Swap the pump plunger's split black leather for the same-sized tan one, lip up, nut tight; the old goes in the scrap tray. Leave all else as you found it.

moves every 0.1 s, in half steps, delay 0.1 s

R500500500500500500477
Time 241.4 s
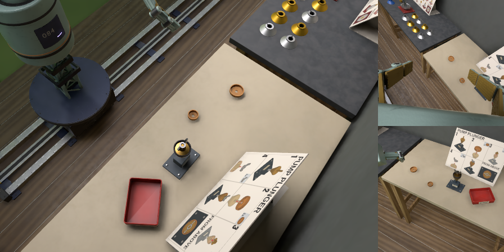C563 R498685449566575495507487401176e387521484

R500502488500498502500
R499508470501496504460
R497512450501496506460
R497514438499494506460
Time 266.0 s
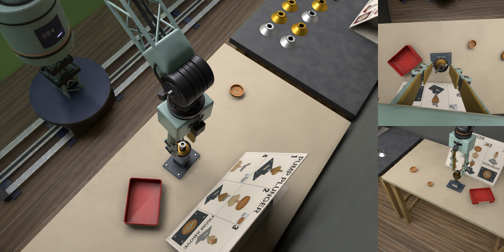C563 R506717344500600500580500559060e432576418

R500500502500580500500
R500500500500580500500
R500500500500570500500
R500500500500540500500
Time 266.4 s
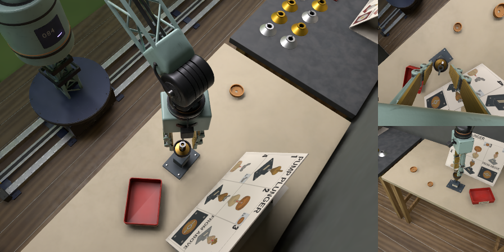C563 R506717344500600500600500502060e432576418

hold
hold
hold
R500500500500500500476
hold
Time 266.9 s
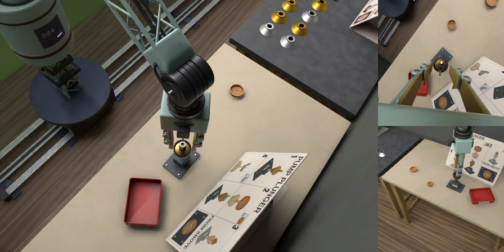C563 R506717344500600500600500492060e432576418

hold
hold
hold
hold
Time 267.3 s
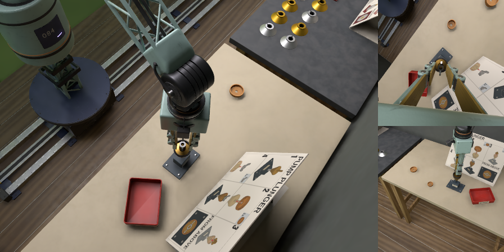C563 R506717344500600500600500491036e432576418

R500500500500500500464
hold
hold
hold
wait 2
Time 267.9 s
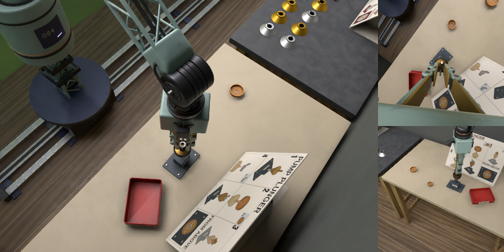C563 R505717344500600500600500491019e432576418

R502500500500490500500
R502500500500460500500
R502498500500432500500
R502498500500420500500
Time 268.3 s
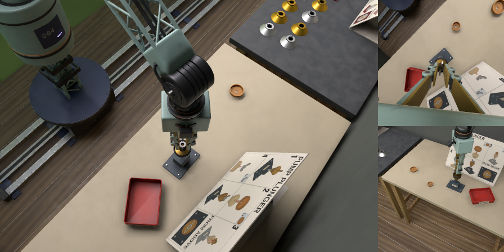C563 R506717344500600500599500511020e432576418

R500498500500420500500
R500498500500420500500
R502500500500416500500
R502500500500412500500
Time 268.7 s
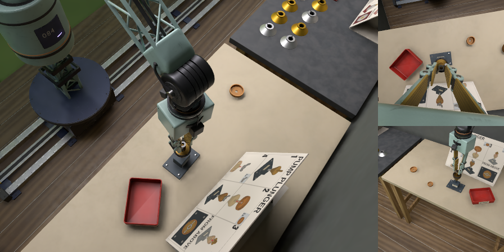C563 R506717344500600500578500562032e432576418

R500500502500408500500
R495500505500408502500
R489500508500410502500
R483500509501412504500
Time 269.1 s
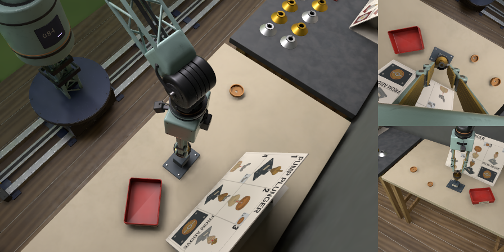C563 R509717344502600500520499598046e433577417

R477500510499412504500
R471502507499412504500
R468500490499414504500
R465500488501416508500
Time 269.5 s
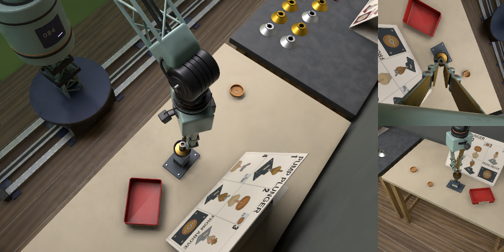C563 R511717348503600499460502591000e433575420

R464498482501416508500
R466498478497418507500
R467498473495424509500
R468498471495452509500
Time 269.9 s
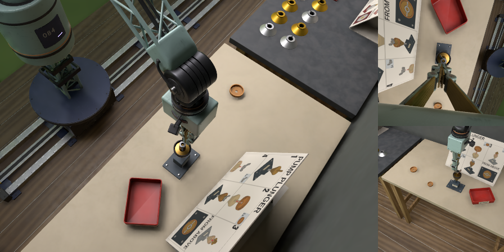C563 R510717349504600502419502558000e433575419

hold
R471508473495498507500
hold
R480512491
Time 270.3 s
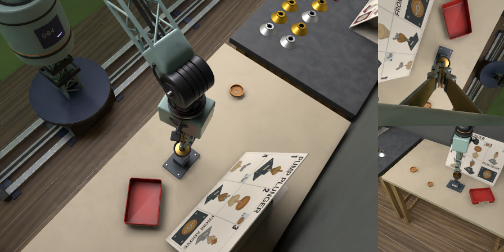C563 R508715345503600502411501546000e432576417

hold
R500500498500500500500
hold
hold
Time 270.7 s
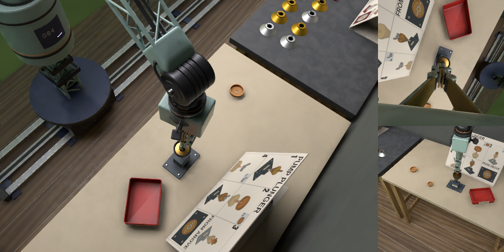C563 R508715345503600502411501546000e432575418

hold
hold
R498496498
R498488500
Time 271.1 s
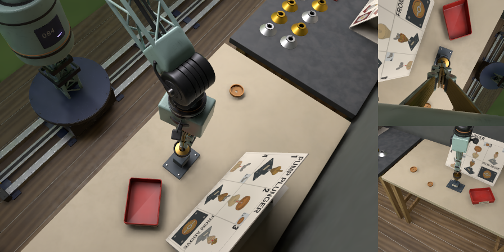C563 R508715345502600501411501546000e432575418

R498480500498502502500
R498480500497500505540
R496486499
R492492499
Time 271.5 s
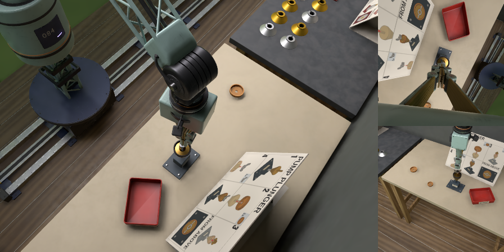C563 R507711345501600500411500546003e432574419

R490496500
R492500499
hold
hold
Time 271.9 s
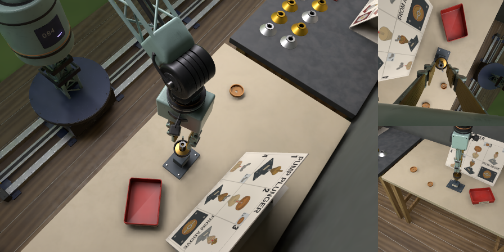C563 R506710345500600500411500546040e431573420

hold
hold
hold
R498500498
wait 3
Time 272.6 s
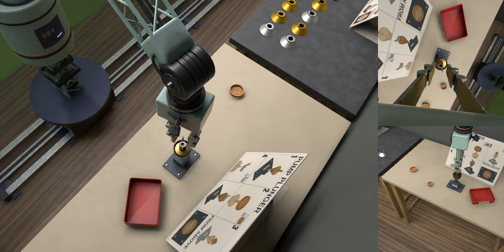C563 R505710345500600500411500546040e431573419

R502506500500488500500
R502512500500476500497
R502518500500472500500
R500516500500474500496
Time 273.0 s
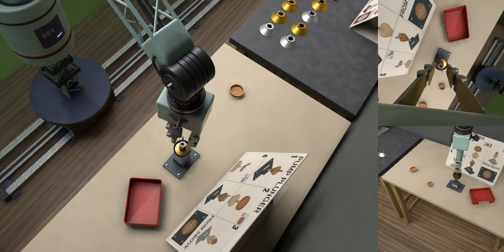C563 R506712345500600500407500537040e431573419

R500516500500474500500
R500516500500472500500
R500516500500472500500
R500514500500474500500
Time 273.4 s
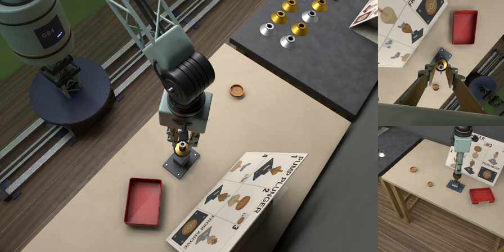C563 R506715345500600500401500517036e432575418

R500508500500484500500
hold
hold
R500500500500500500464
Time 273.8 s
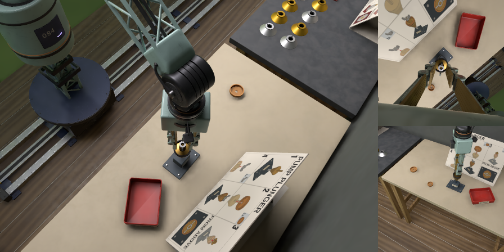C563 R506717345500600500400500505036e432576418

hold
hold
hold
hold
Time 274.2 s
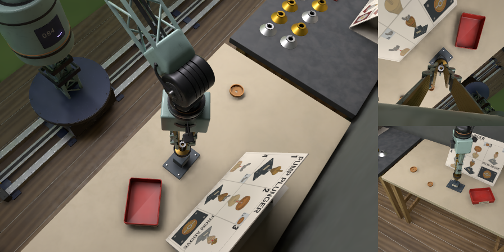C563 R506717345500600500400500504019e433576418

hold
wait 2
R500500500500516500500
R500500500498534500500
R500500500498556500500
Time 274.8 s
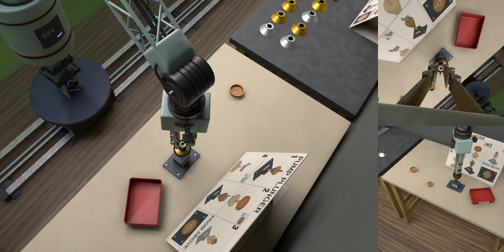C563 R506717345500600500400500509018e432576418

R500500500500572500500
R500500498500578500500
R500500500500580500500
R500500500500580500500
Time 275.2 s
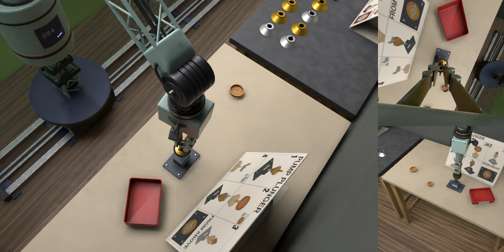C563 R506717345499600500417500556018e433576418

R500500500500580500500
R500500500500580500500
R500500500500580500500
R500500500500580500500
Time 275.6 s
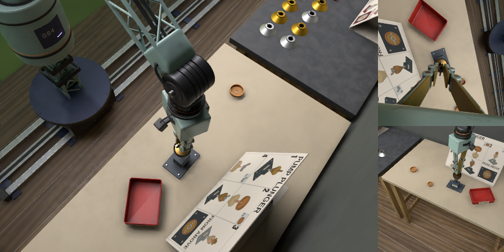C563 R506717345500600500473500596018e432576418

R500500500500580500500
R500500500500580500500
R500500500498580500500
R500500500498580500500
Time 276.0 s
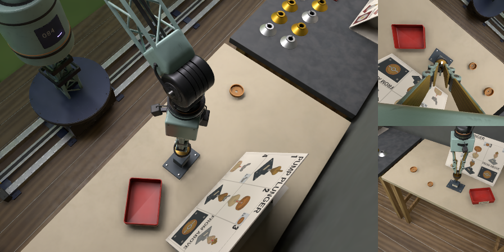C563 R506717345500600500533500594018e432576418

R500500500500580500500
R500500500500580500500
R500500500500580500500
R500500500500580500500
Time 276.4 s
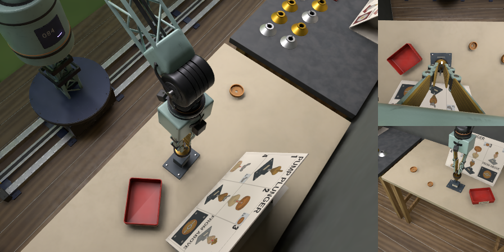C563 R506717345500600500577500564018e432576418

R500500500500580500500
R500500500500580500500
R500500500500580500500
R500500500500580500500
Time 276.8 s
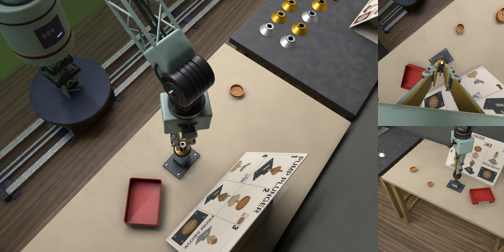C563 R506718345500600500600500507018e433576418

R500500500500578500500
R500500500500576500500
R500500500500550500500
hold
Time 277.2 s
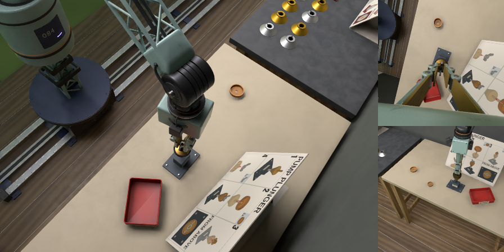C563 R505718345500600500586500449018e432576418

hold
R500500500500484500500
R500498500500466500500
R500498500500446500500
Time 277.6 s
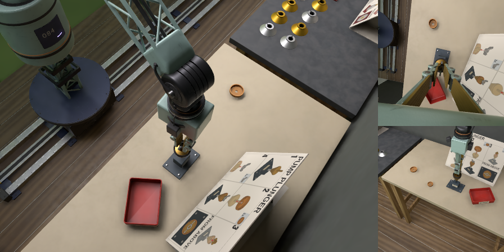C563 R505718345500600500585500447018e432576418

R500498500500430500500
R500498500500424500500
R500498500500424500500
R500498500500424500500
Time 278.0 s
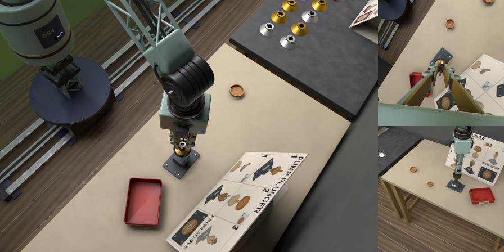C563 R505718345500600500600500493018e432576418

R500498500500424500500
R500498500500424500500
R500498500500424500500
R500498500500424500500
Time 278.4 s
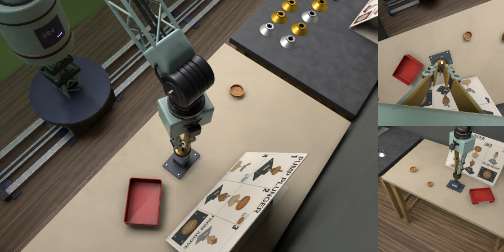C563 R506717345500600500583500556018e432576418

R500498500500422500500
R500498500500422500500
R500498500500424500500
R500498500500424500500
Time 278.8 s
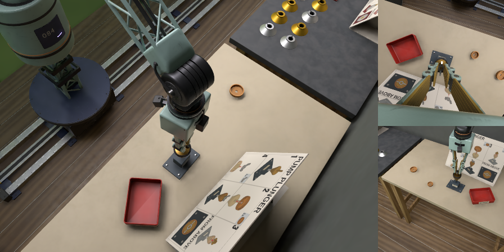C563 R506717345500600500537500593018e432576418

R500498500500424500500
R500498500500424500500
R500498500500424500500
R500498500500424502500
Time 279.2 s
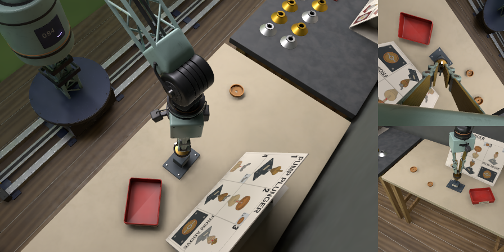C563 R506717345500600500487500599018e432576418

R500498500500426502500
R500498500500436500500
R500498500502446500500
R500498500502452500500
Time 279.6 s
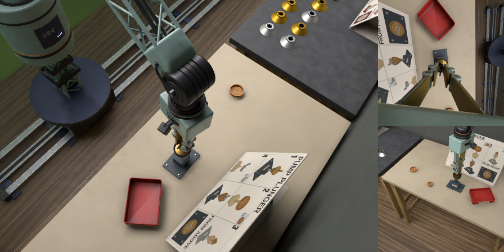C563 R506717345500600500437500578018e433576418

R500498500500454500500
R500498500498454500500
R500498500500452500500
R500498500500452500500
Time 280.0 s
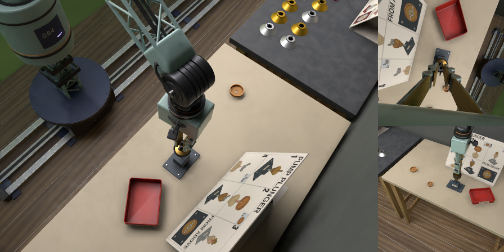C563 R506717345499600500413499550018e433576418

R500498498500452500500
R500498500500452500500
R500498498500454500500
R500498500500454500500
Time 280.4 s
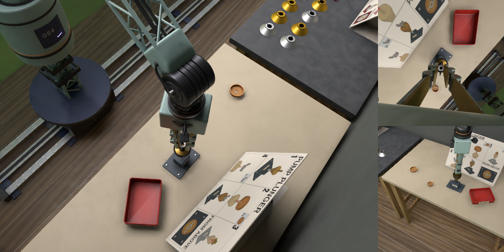C563 R506717345500600500401500510018e433576418

R500500500500452500500
R500500500500452500500
R500500500500454500500
R500500500500454500500
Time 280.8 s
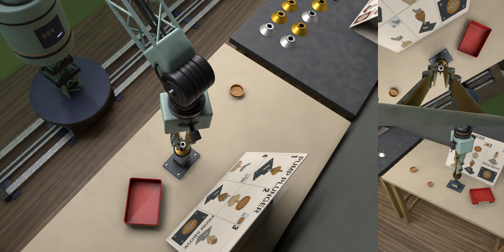C563 R506717345499600500402499478018e432576418

R500500500500456500500
R500500500500472500500
hold
hold
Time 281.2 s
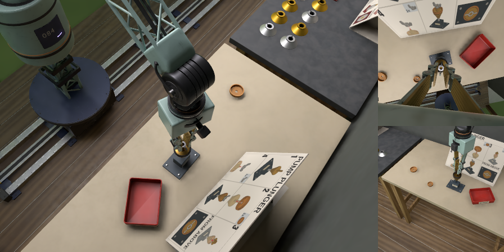C563 R506717345499600500414499450018e432576418

hold
R500496500
R500492500
R500490500
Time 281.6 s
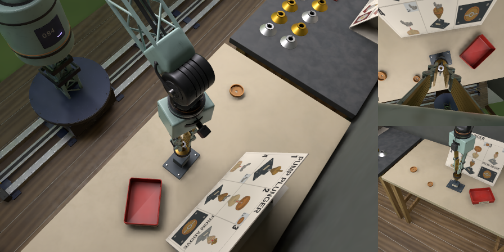C563 R506716345500600500413499450018e432576418

R500490500
R500490500
R500490500
R500492500
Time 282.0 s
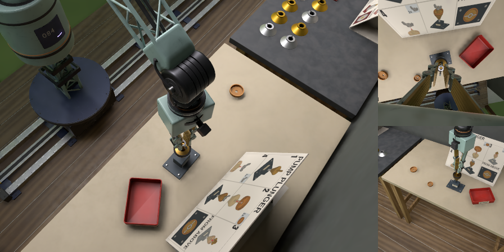C563 R505714345500600500413499450018e432575419

R500492500
hold
hold
hold
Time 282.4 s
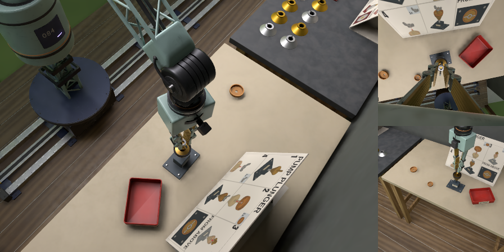C563 R506713345500600500413499450018e432574419

hold
R491498520
R481500544500498500500
R473512564500496500500
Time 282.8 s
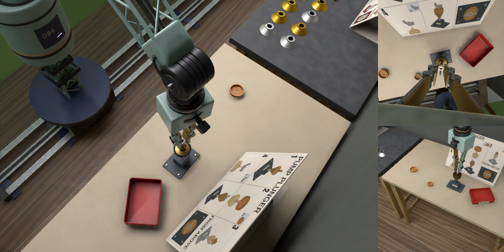C563 R504713348499600500414500450018e431573420

R470528570502496500500
R473554564502496502500
R477570551
R484586535502498502500
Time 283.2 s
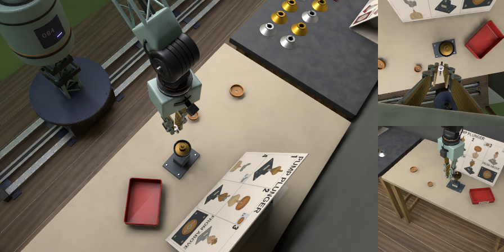C563 R498722362500600499415500447018e429566426

R488590526
R493586518
R496578511
R497566505
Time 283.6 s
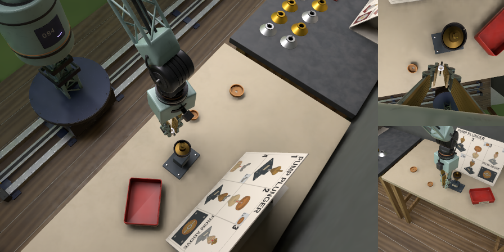C563 R496741367499600500415499447018e434572424

R498554502
R500540500
R498528500500500500521
R498514500
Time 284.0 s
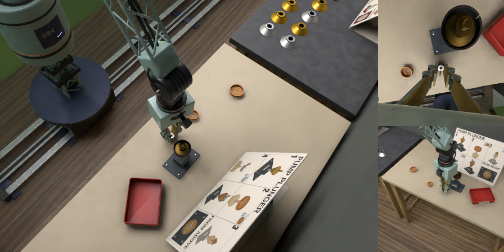C563 R496753367499600500415499447018e438580420

R500504500
hold
hold
hold
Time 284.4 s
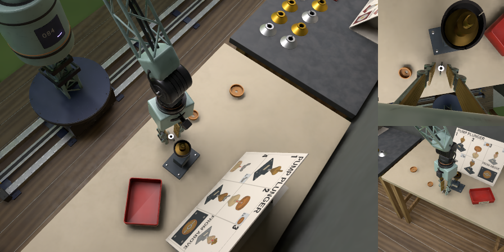C563 R496753367499600500415500447040e439580420

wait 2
R500474500495498497500
R502446500491494494500
R502418498486492490500
R505408491481490487497
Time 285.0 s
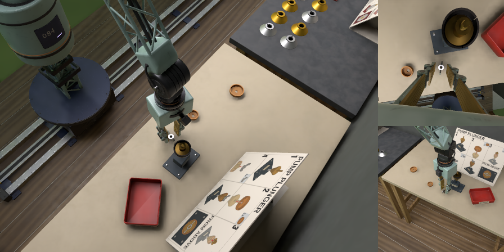C563 R496748367502600497417500445040e436575423

R507400482477488484500
R511400472476490482500
R519410456476492482500
R524420441478492481500
